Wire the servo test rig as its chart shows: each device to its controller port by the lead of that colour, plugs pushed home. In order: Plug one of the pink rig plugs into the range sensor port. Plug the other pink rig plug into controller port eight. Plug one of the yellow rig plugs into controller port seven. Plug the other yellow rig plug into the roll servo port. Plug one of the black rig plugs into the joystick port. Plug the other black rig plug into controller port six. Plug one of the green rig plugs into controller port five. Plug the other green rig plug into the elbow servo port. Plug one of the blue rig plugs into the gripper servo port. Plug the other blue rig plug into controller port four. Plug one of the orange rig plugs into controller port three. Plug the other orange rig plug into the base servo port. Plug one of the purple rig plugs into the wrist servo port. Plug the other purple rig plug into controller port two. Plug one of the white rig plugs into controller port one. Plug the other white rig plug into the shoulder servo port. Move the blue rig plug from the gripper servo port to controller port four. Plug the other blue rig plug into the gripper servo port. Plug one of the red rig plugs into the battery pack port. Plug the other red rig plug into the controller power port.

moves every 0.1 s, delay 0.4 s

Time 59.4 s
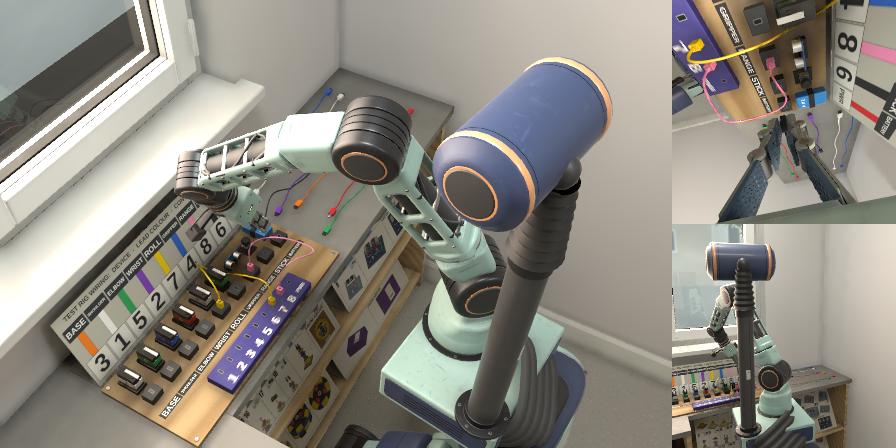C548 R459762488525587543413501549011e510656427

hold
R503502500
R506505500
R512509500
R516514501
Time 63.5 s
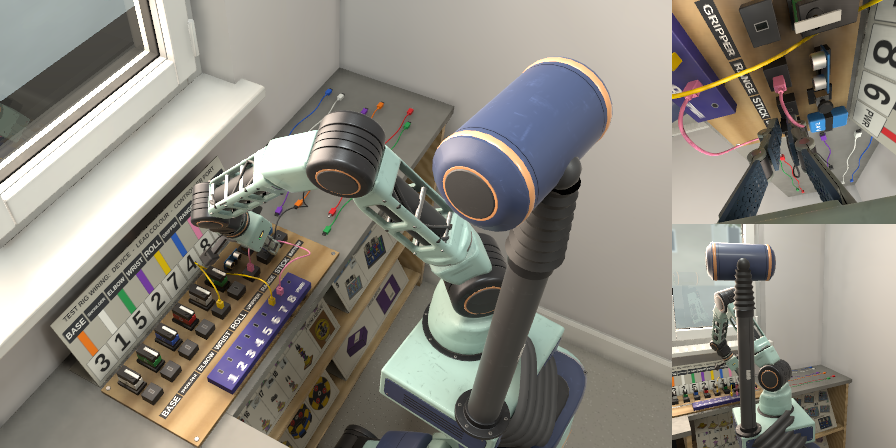C548 R463782490526586543413501550011e501662426

R499497501
R498493501
R497492500
R492494497
R488497494
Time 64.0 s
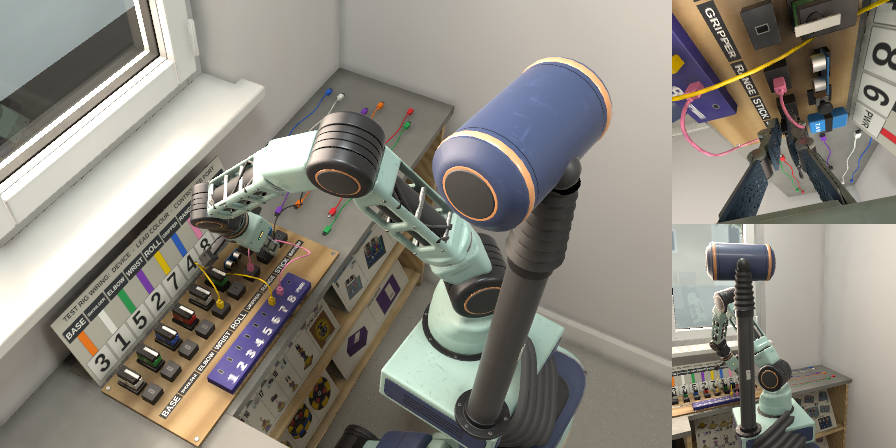C548 R462781489526587543413501549011e501662426

R491499495
hold
hold
hold
hold
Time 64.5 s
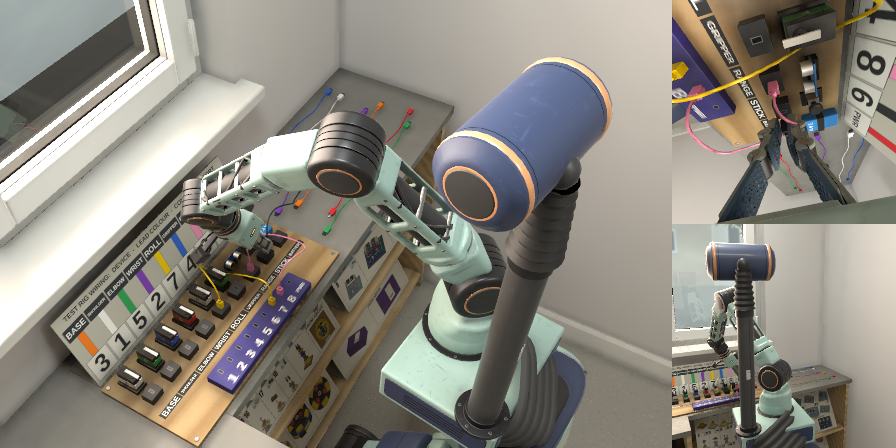C548 R458779488525587543413501549011e502662426

hold
R499503497505499498500
R499505495510497497500
R499505496508498498500
R500504498
R500503500
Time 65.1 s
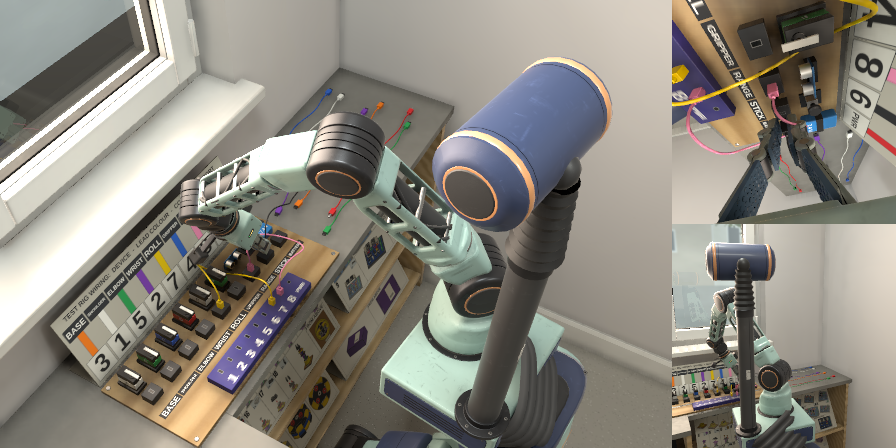C548 R458779488525587543413501549011e501662426

R500502500
R500501500
hold
hold
R500504500
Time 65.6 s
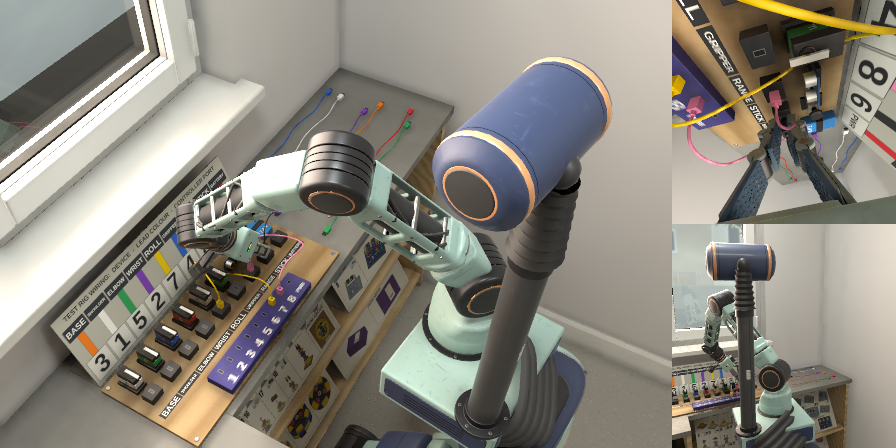C548 R458781486527582551412499548011e498665421

R500507500
R500506500
hold
hold
R500507501
R500509501
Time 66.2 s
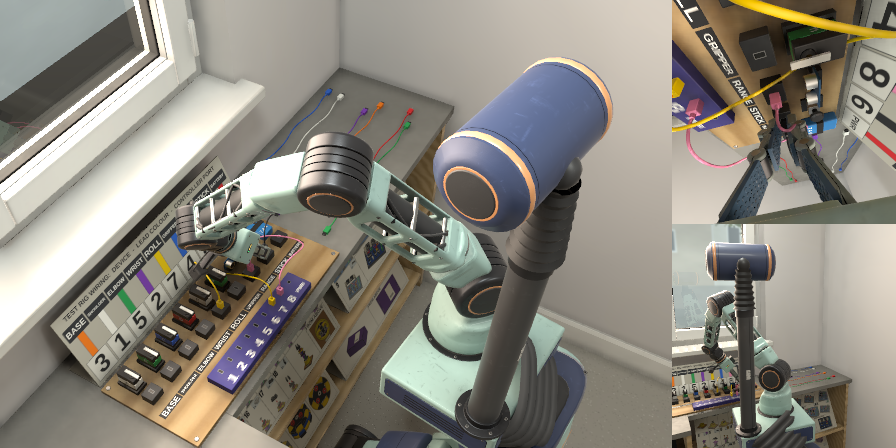C548 R458782486527581552412499548011e498666420

hold
hold
R501505501
hold
hold
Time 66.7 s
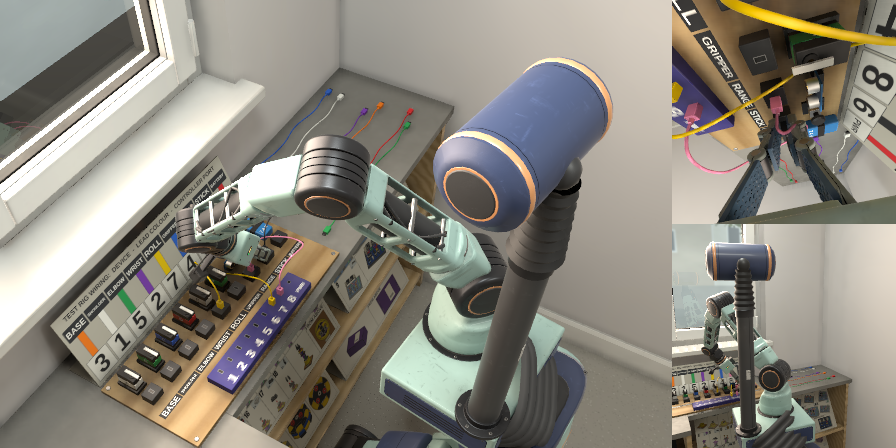C548 R458783486527581552412499548011e497666420

R500503501
R500501500499500500510
R500501500500500500509
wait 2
R500499500
R501495499
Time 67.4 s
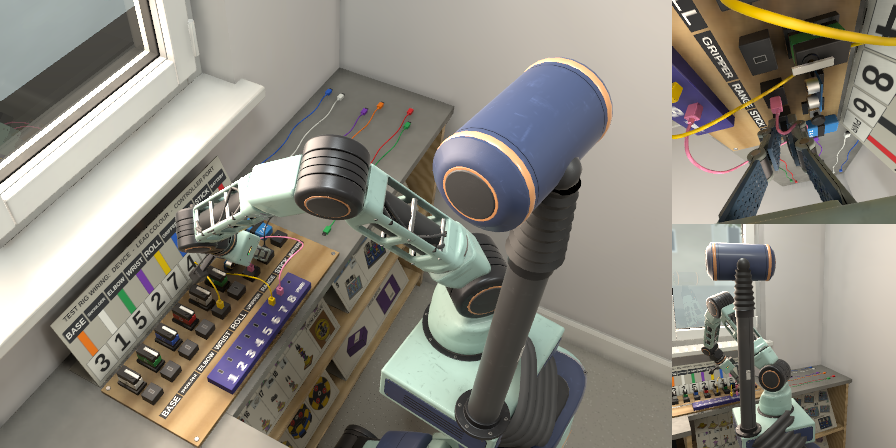C548 R458783486527581551412499548014e497666420

R502490498
R504486497
R505485496
R505487496
R504489497
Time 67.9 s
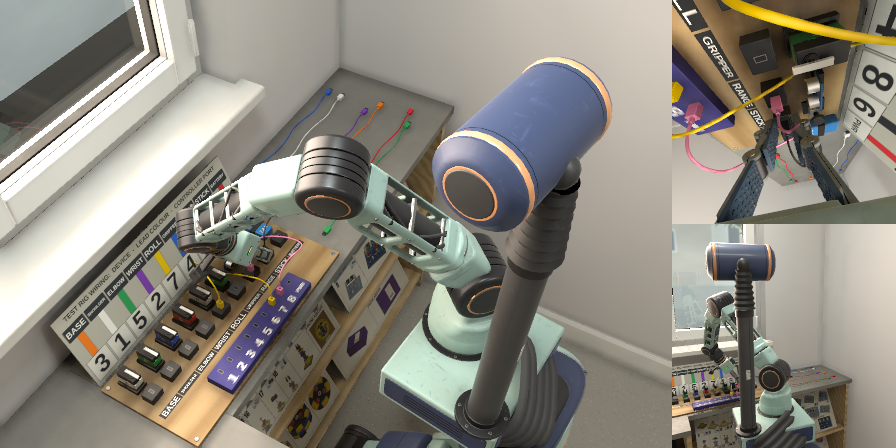C548 R458782486527581552412499548020e498666420

R503494498
R501498500
hold
hold
hold
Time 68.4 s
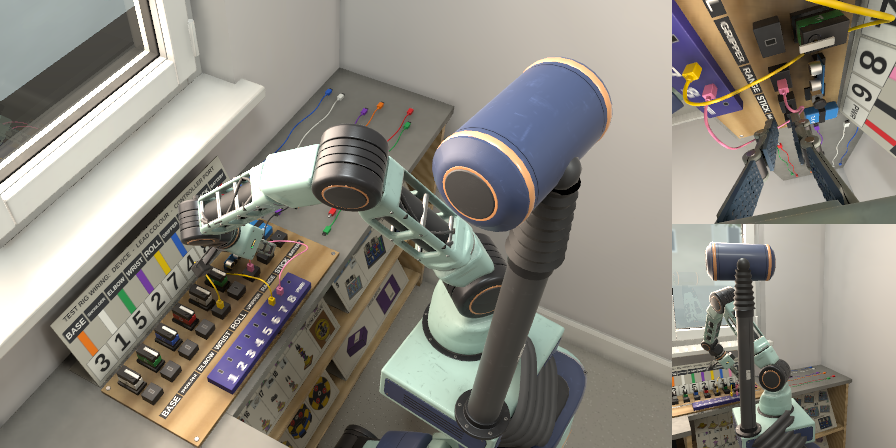C548 R460775484527581552412499547020e503661420

R500499500
R500495499
R500489500
R501480501499499499500
R501472502499497498509
R503466507499492495500
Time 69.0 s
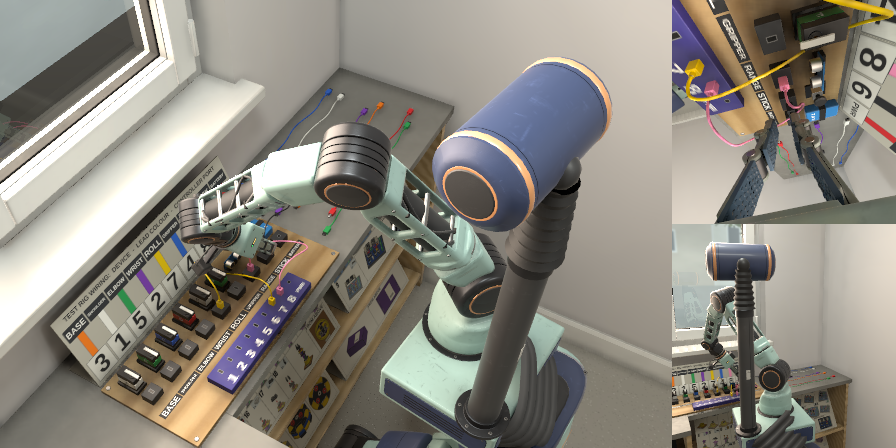C548 R460775484527581552412499548020e504661420

R504466513498486490500
R506473520496479485500
R507481526495474480500
R509489531495472477500
R509494533494472476500
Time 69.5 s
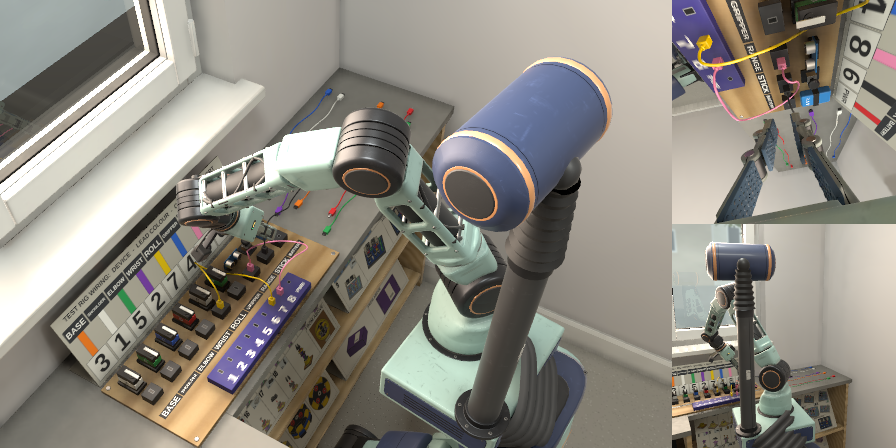C548 R461762485526581552409503542027e511656422

R509498534494472475500
R509499534494471475500
R509500534494471475500
R510499535493471474500
R509500534493472474500
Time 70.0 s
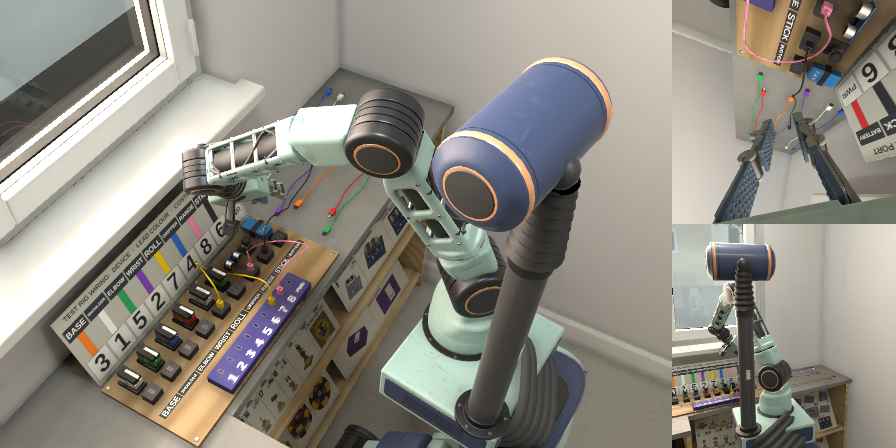C548 R465753500530576558408540495029e514654429

R509500534494471475500
R509501535494471475500
R510502534494472474500
R509506535493473473500
R509511534493474472500
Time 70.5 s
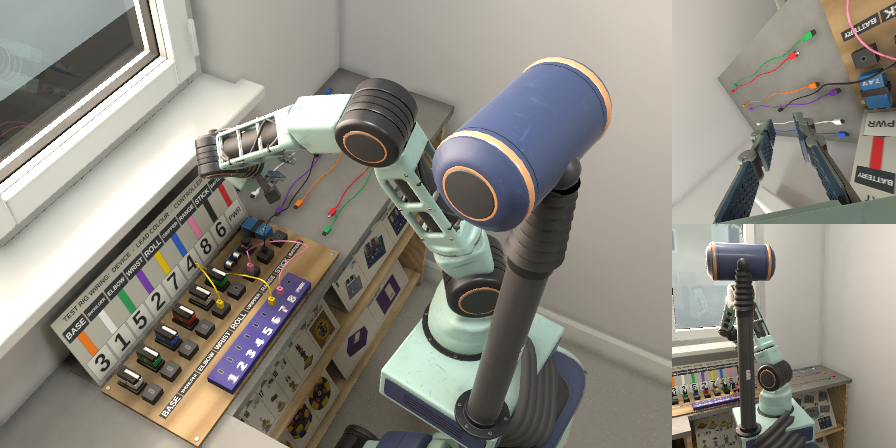C548 R471752519532569565452571449029e511655435

R510516535494474471500
R509521534494475470500
R509523534494476470500
R509525534495476470500
R509524533495477471500
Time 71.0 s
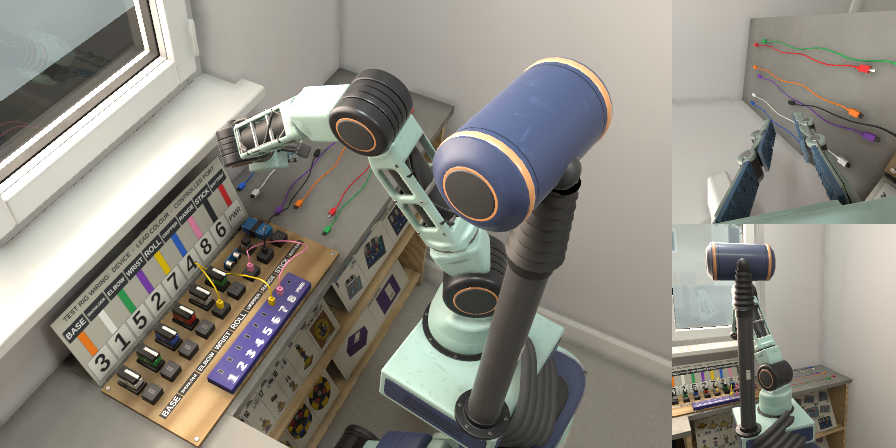C548 R476755538529563572521569431029e509657443

R508526532495479472500
R507529528496482477500
R506531522497486482500
R504530516498490488500
R502527511499494493500
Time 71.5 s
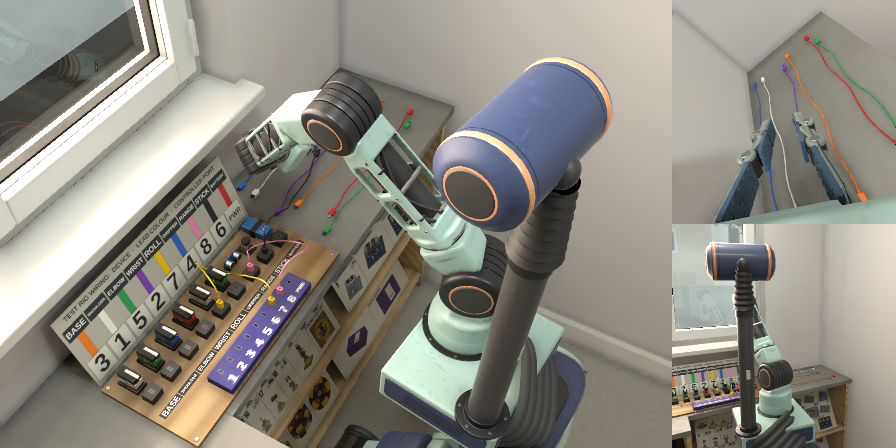C548 R481768557529554579580532449029e499666453

R502520507499497496500
R501512504
R500505501500499500500
hold
hold
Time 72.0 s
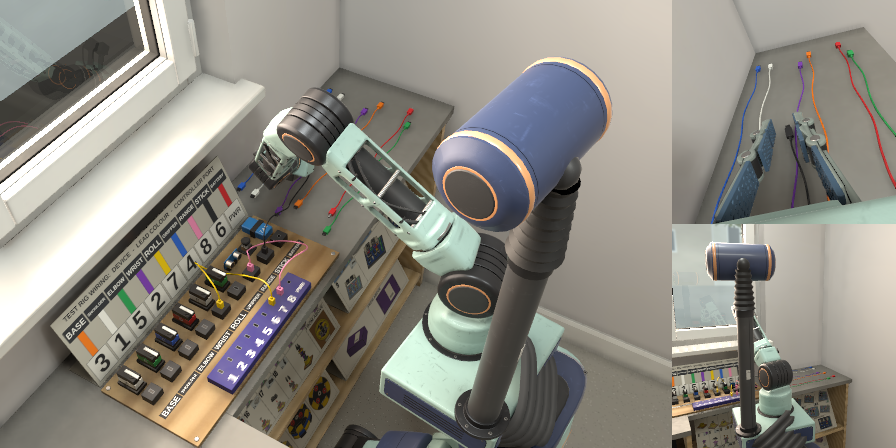C548 R484784568527550582595502468029e489679460

R500500500
R500501500500500500490
R501502501
R501504503500499500500
R502504504
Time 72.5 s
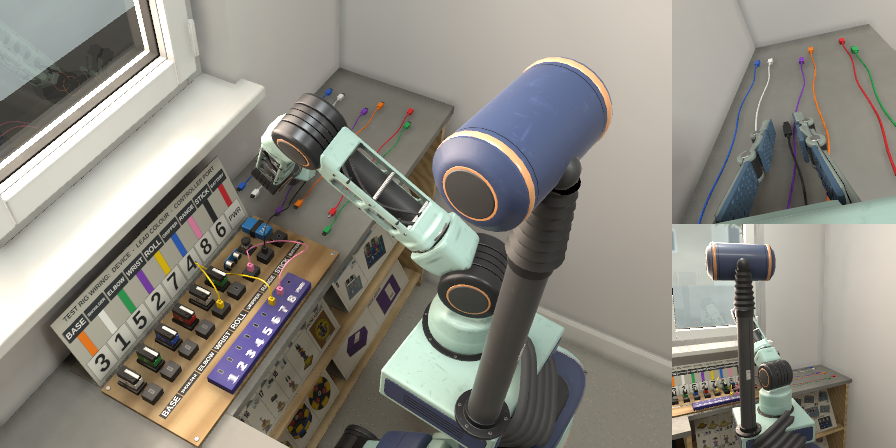C548 R484787569526550582595500469029e488682461

R502504503
R501505501
R500506500
R499505500
R499503500
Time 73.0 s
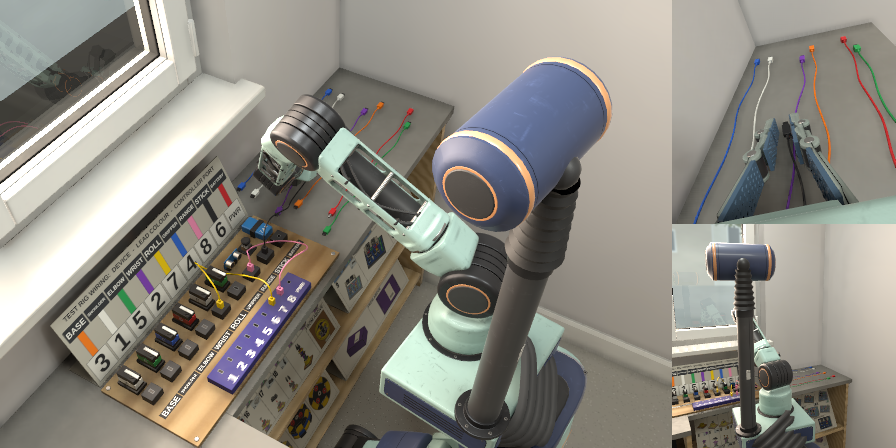C548 R485788570526550583595500470019e487683462

hold
R500501500
R500501500500499500481
hold
R500500500500500500500
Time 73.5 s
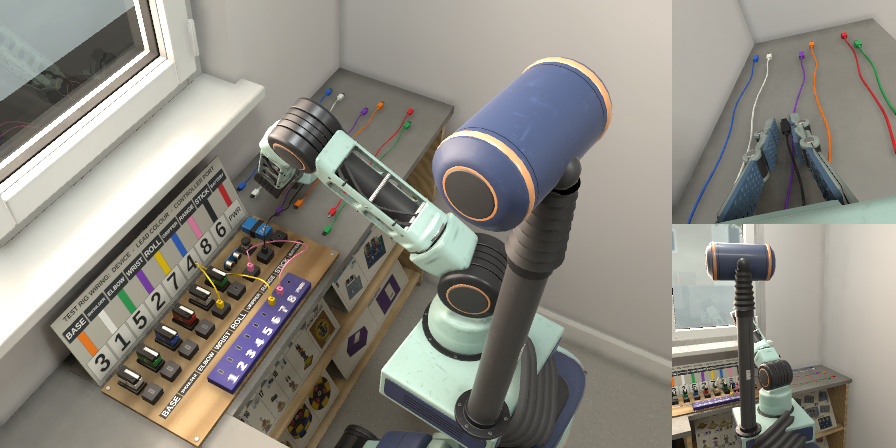C548 R485791570526550583595500470019e486685463

R500500500500501500500
hold
hold
hold
hold
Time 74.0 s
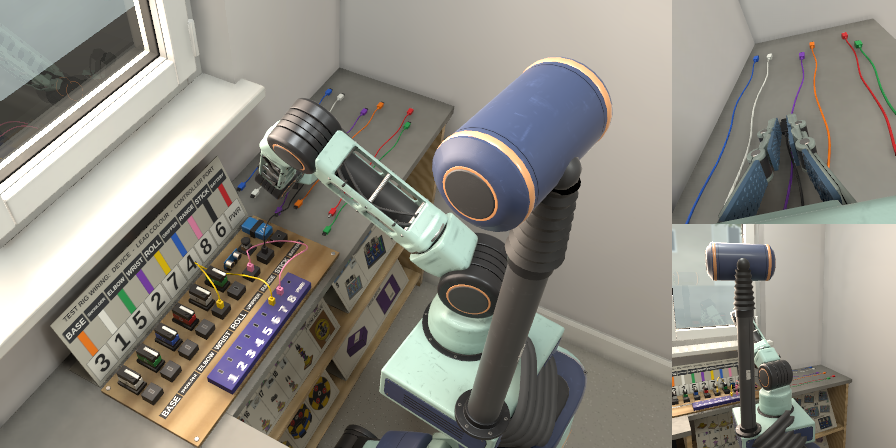C548 R485791570525550583596500471011e486685462

R499496499500502503500
R499491498501504506500
R499483494501508511500
R498478490502511516500
R497475483503516521500
R496476477504519523500
R495479473504520523500
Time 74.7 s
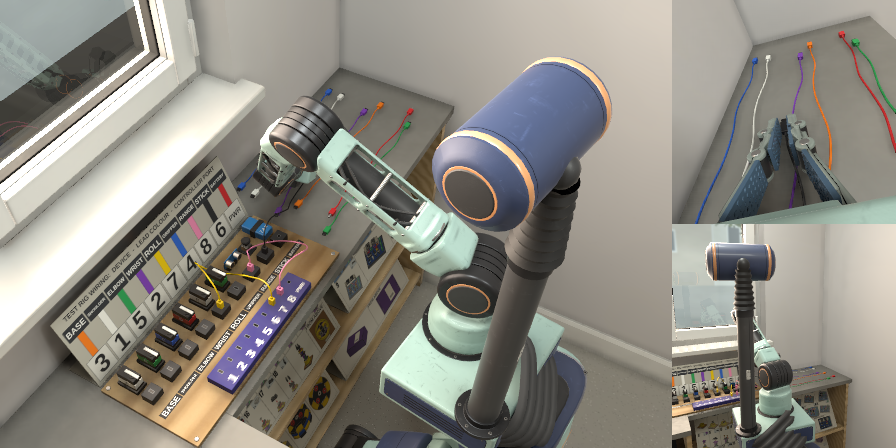C548 R485789570526551582594505467011e487683462

R495482470504522524500
R494484467504523524500
R494485467504522523500
R493485467504522523500
R494485467504522523500
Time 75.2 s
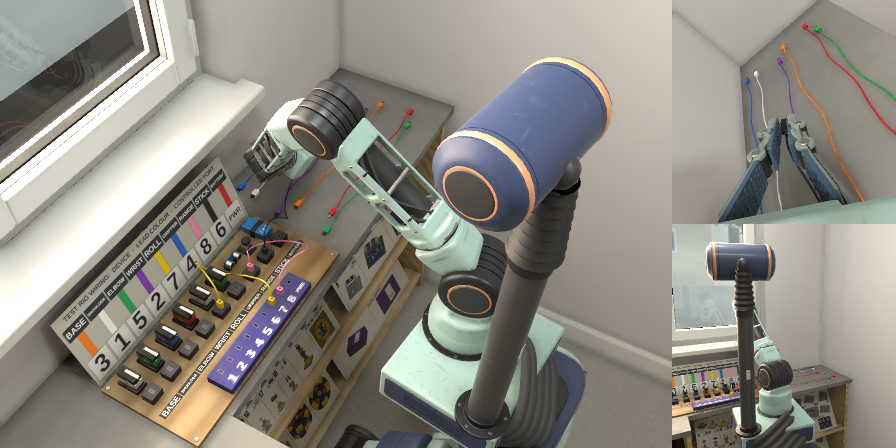C548 R483776560528556578572540444011e495671456

R494484467504522524500
R494484467504522524500
R494485468504522524500
R493485466504523524500
R493486464504523523500
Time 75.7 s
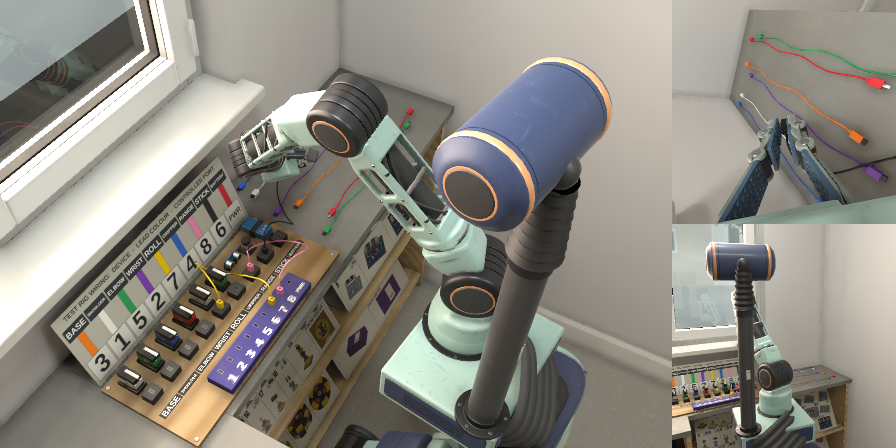C548 R479768542531564570520567429011e503662447

R492489462504524522500
R492492458504525520500
R491496454504525519500
R490498450504526518500
R490500448503527517500
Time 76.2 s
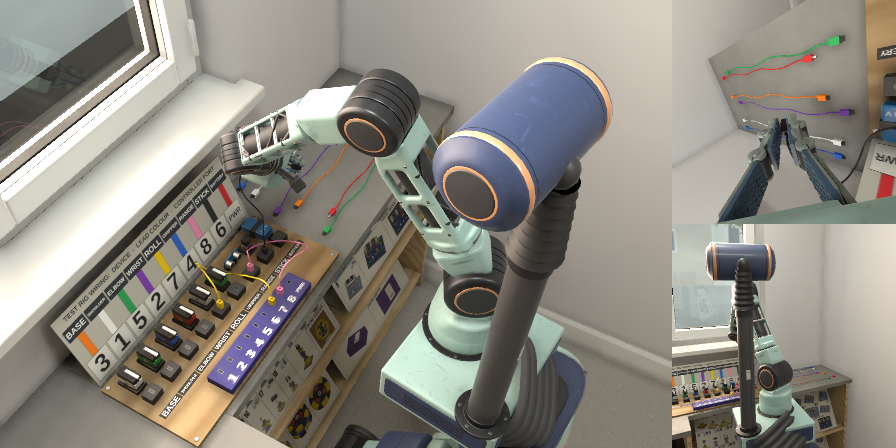C548 R475759523527572563460568439011e514654439

R490500447503528518500
R490500447504527518500
R489500447504527518500
R489501447503527517500
R489502449503527517500
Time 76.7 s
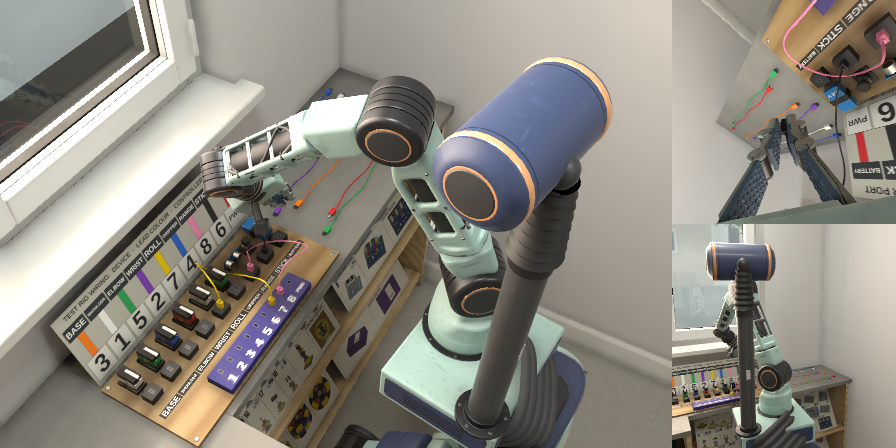C548 R470757497528578556416548475011e518652431

R489504450503526517500
R491510457502521514500
R493517466502515510500
R495526476501509506500
R497532483500505503500
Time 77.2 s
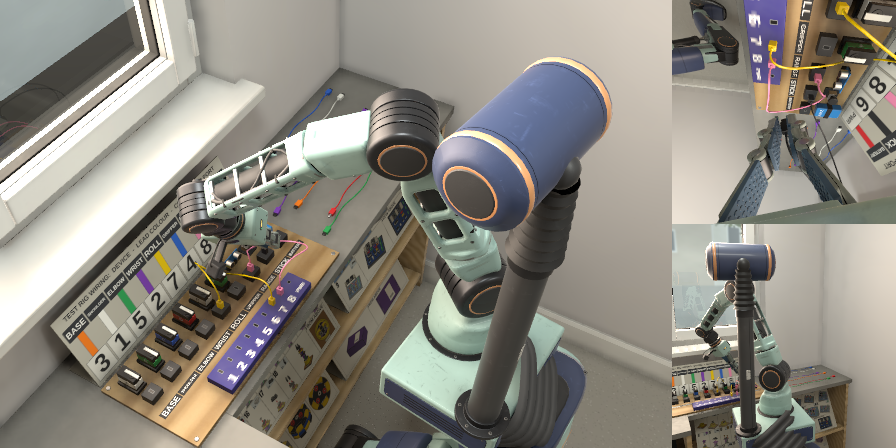C548 R464757468527584547405517525011e520651423

R498532489
R498528492
R499520495
R499513497
R500505498
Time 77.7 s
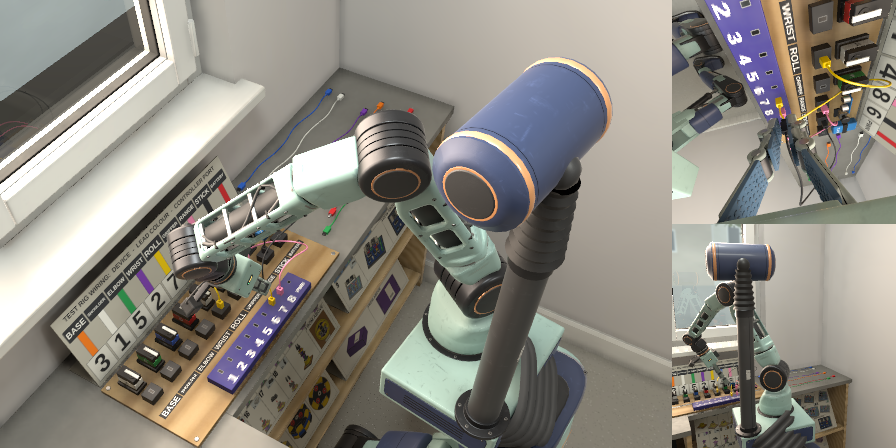C548 R461768451525586544413500549011e515655417

hold
R500500500
hold
hold
R500504499499500501500
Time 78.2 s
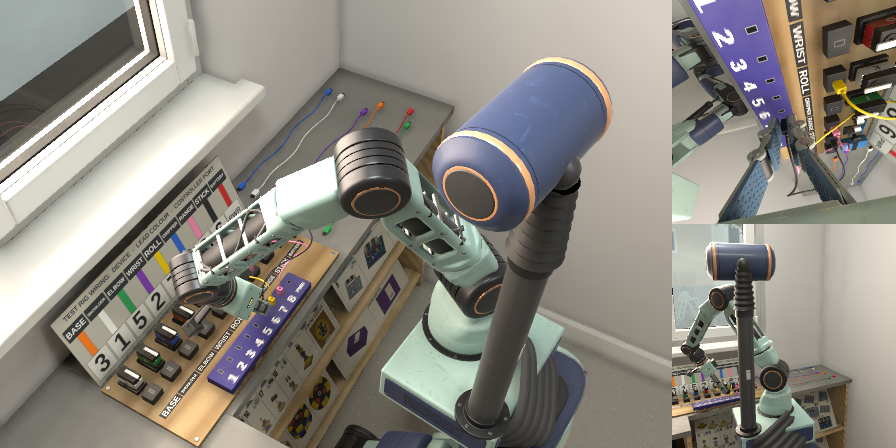C548 R460778448524587544413500549011e509658414

R499507498499500502500
R499507498
R500506499500500501500
R500507500
R500508500
hold
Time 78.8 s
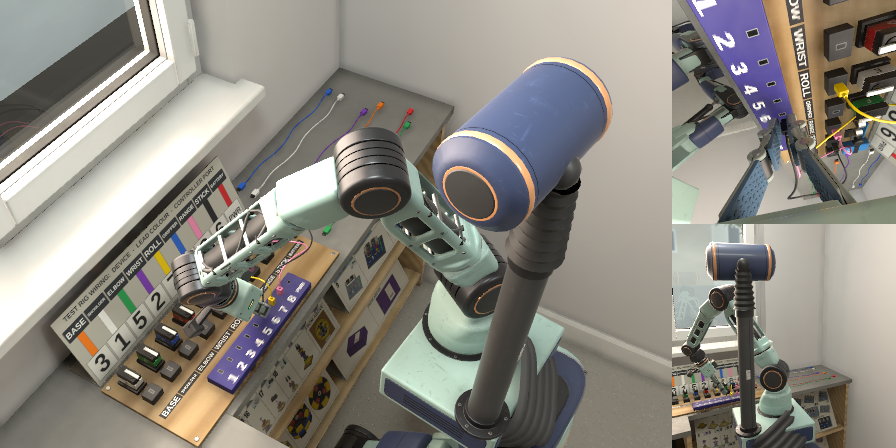C548 R460780448523587543413499549011e509658414

hold
hold
R500506501
R500508501
R500508501
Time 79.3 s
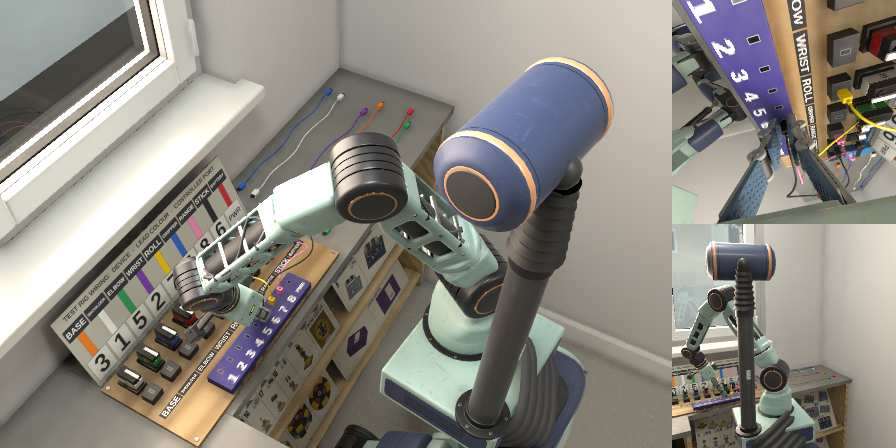C548 R460782448523587543413498549011e508660413

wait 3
R500503500
R500501500499500500510
R500501500499500500509
R500500500
hold
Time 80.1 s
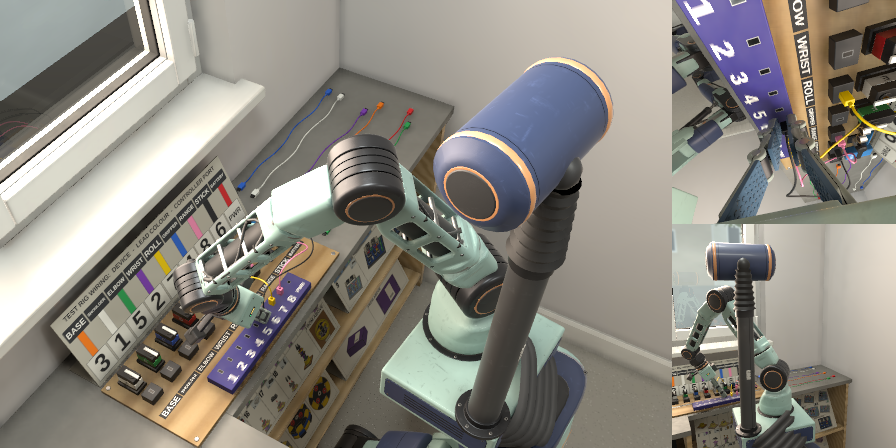C548 R460783448523587543413498549011e507660413

hold
R500495500
R500489500
R500478501500500501500
R501468502498500501509
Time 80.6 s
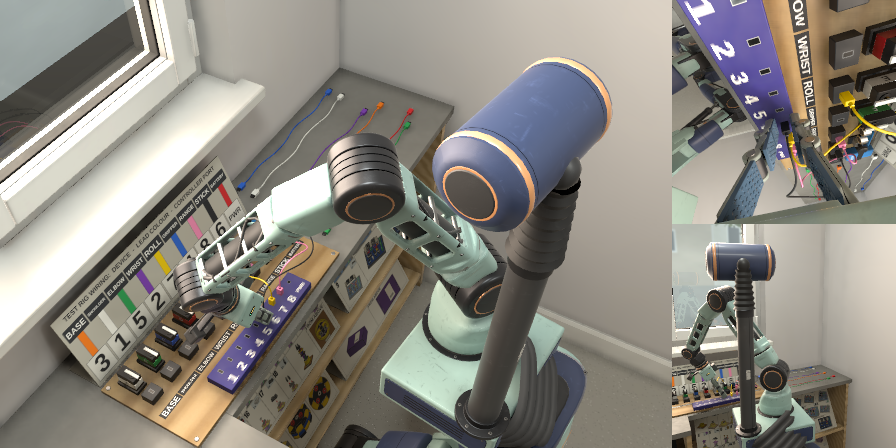C548 R460783448523588543413499549020e508660413

R503458507494500501500
R506454514489500500500
R511458524482501500500
R515467534477502501500
R520479543473503504500
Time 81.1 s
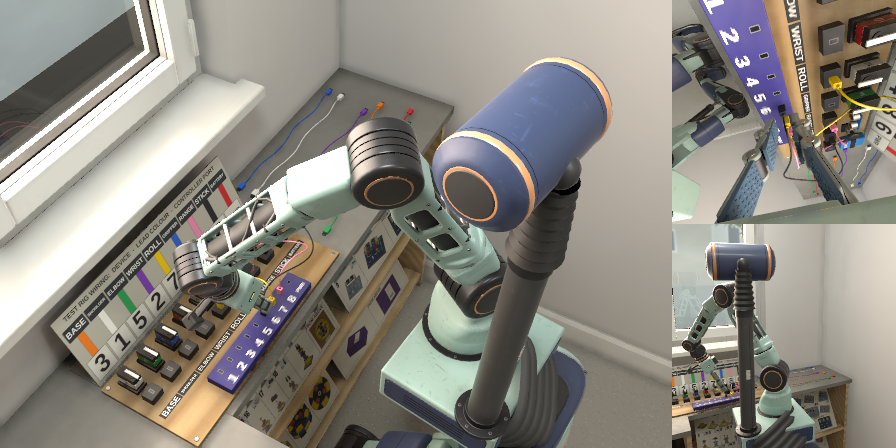C548 R461772448521589540413499549023e513656416

R524489548471504508500
R527495553471505512500
R527499553472505515500
R527501552474505517500
R527504553475505519500
